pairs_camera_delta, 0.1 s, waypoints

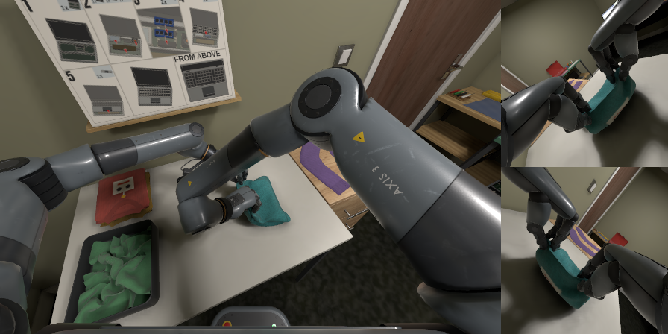R -8 125 616, 24 47 85, 74 -65 15, 1, tips 15 36 123, 24 54 126, 6 55 126, -13 49 121. L -42 49 685, 31 65 69, -94 14 29, 1, tips 15 -35 124, 24 -52 125, 6 -54 127, -13 -47 121. Base. Head 0 49. Camera 639, 0 -66 -75

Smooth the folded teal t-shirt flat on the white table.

R: position x=-20 y=+17 z=+12 rotation rx=-0.8 ry=-2.8 rz=+0.7 grip=-1 thumb thumb_x=+7 thumb_y=+36 thumb_z=-18 index index_x=-2 index_y=-25 index_z=-12 middle middle_x=+0 middle_y=-14 middle_z=-7 ring ring_x=+1 ring_y=-1 ring_z=+0 | L: position x=-15 y=+17 z=+12 rotation rx=-0.4 ry=-2.4 rz=+0.3 grip=-1 thumb thumb_x=+7 thumb_y=-37 thumb_z=-18 index index_x=-2 index_y=+24 index_z=-12 middle middle_x=+0 middle_y=+17 middle_z=-9 ring ring_x=-1 ring_y=-1 ring_z=+0 | base forward=+0 left=+0 turn_left=-0.1 | head pan=+0.6 tilt=+0.1
